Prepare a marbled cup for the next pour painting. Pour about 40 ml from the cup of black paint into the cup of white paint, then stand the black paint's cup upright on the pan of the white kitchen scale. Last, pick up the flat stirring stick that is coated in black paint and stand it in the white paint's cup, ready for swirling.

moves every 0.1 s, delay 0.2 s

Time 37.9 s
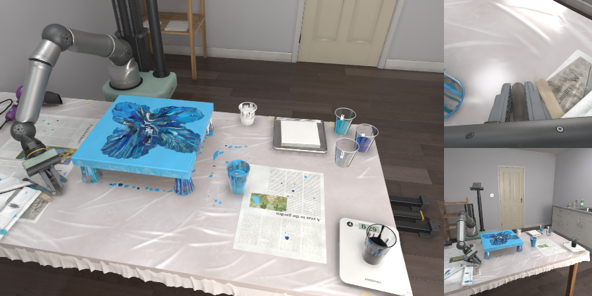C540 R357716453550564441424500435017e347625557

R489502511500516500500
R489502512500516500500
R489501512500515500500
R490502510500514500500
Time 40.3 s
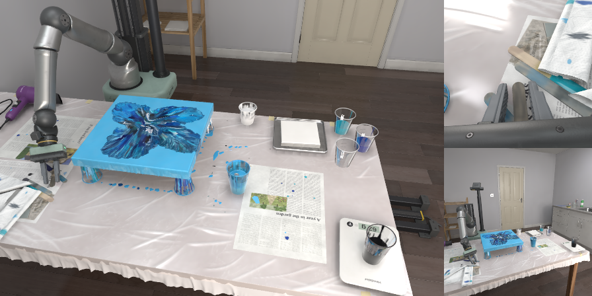C540 R348719462517566427403500477027e346614566

R500502500514500503500
R502501500516500504500
R500501501518501504500
R500501500518501504500
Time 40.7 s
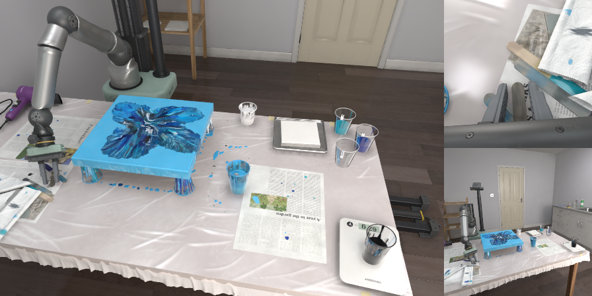C540 R348719462514580442403500477027e363614561

R500501500517500505500
R499502500517500505500
R500502501517501504500
R500503501513501503500
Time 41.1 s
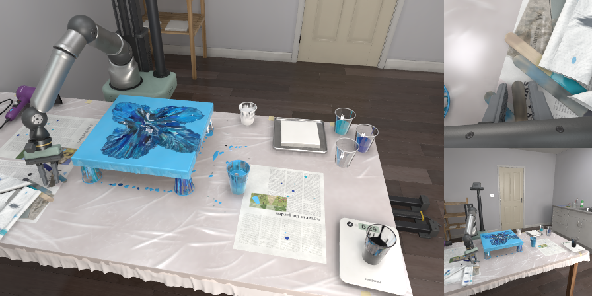C540 R348719462509592462403500477027e375619555

R500503500506500502500
R500503500
hold
hold
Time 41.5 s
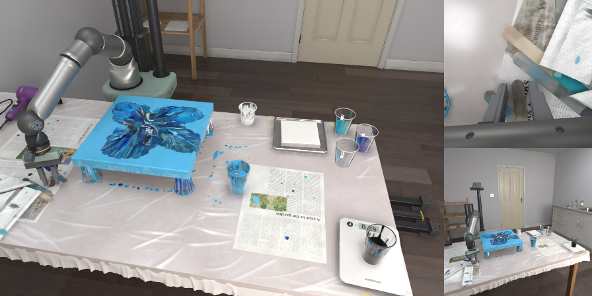C540 R348720462504598480403500477027e379627550

hold
R500501500500500500497
hold
R500501500500500500497
